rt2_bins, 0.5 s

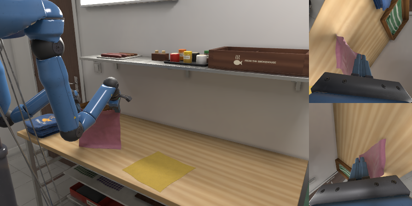R 535 -131 249, 50 29 -82, -74 -35 -57, 2. L 434 85 245, 55 18 -82, 74 34 57, 2. Base. Camera -509 -1057 724, 80 51 -30, 53 -84 -2

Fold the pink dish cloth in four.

0 166 146 101 120 143 128 241 166 145 101 122 144 128 255 128 128 128
